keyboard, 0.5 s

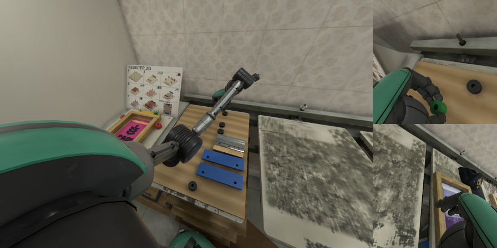R 534 337 -29, 2 100 0, 67 -2 74, 96, tips 15 -12 123, 21 106 124, 4 106 125, -13 107 122, -28 104 102. L 165 389 561, 1 100 0, 49 -1 -87, 16, tips 15 -31 124, 24 -62 125, 6 -62 125, -10 -41 59, -21 -40 54. Base. Head 42 35. Camera 1292, -5 66 75, 100 7 0

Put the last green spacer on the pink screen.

L> a129 r6 w30 q5 x15 thumb -1 1 1 ring 0 -1 -2 little 0 -1 -2
